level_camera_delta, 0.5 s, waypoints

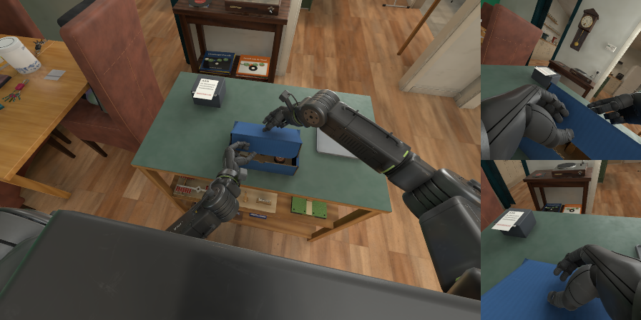R 84 498 414, -68 73 -10, 23 34 91, 24, tips 11 20 105, 20 57 105, 5 57 105, -8 33 55, -18 33 50. L 27 501 320, 73 37 57, 61 1 -79, 17, tips 12 -24 105, 20 -54 105, 6 -53 104, -8 -34 56, -18 -33 50. Base. Camera 629, 0 87 50, 100 0 0

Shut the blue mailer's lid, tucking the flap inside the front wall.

R496523484522506499499t501501500i500500500m500500500r500500500l500500499 L500537495499500500502t500500500i500500500m499496502l500500500 B500500500
